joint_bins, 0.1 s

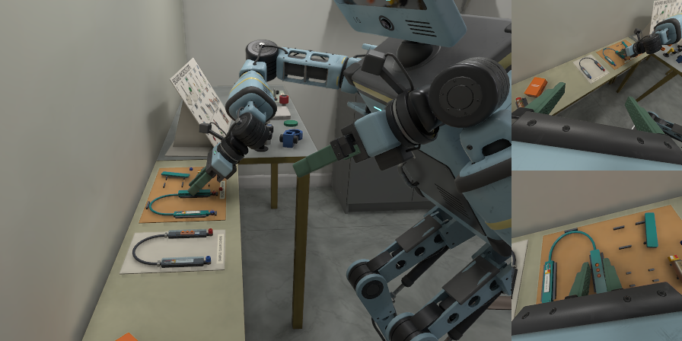R joints 137 37 -118 114 41 -72 -76, 616 -197 25, 69 -14 -71, -20 -98 0, 24. L joints 79 60 0 128 -81 85 -5, 463 265 269, 50 -64 -59, -83 -55 -10, 110. Torso joints 252. Base. Camera 704 786 504, -23 -88 -41, -97 25 -1

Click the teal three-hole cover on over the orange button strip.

129 128 128 128 129 128 127 75 128 128 128 128 128 128 128 255 128 128 128 128
